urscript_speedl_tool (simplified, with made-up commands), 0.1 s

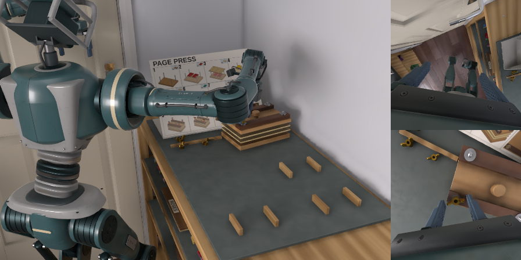R 141 577 1311, -13 99 10, 57 -1 82, 48. L -473 398 1566, 0 100 0, 96 0 -28, 110. Base. Camera 708, -2 43 90, 100 4 0

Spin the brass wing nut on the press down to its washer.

right: speedl(in_tool([0.006, 0.004, 0.010, 0.04, -0.42, 0.01]), a=5)
right: rq_move(144)
left: speedl(in_tool([0.000, 0.000, 0.000, 0.00, 0.00, 0.00]), a=5)
left: rq_move(0)
set_base([0.000, 0.000, 0.00])
